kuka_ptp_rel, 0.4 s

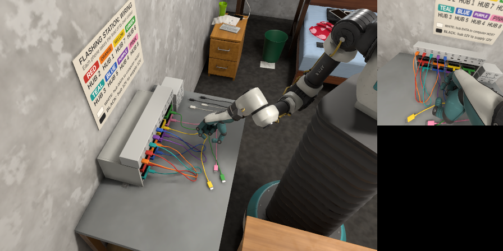R joints -6 13 121 -14 -79 78, 426 -342 965, 41 18 -89, 41 -91 1, 10, tips 17 29 106, 17 65 108, 6 44 74, -10 41 66, -21 39 59. Torso joints 438. Base. Camera 863 89 1768, -40 -51 -76, -78 62 0

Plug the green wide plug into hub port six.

PTP_REL {A1 -2.98, A2 1.77, A3 0.05, A4 3.61, A5 4.53, A6 -1.91}
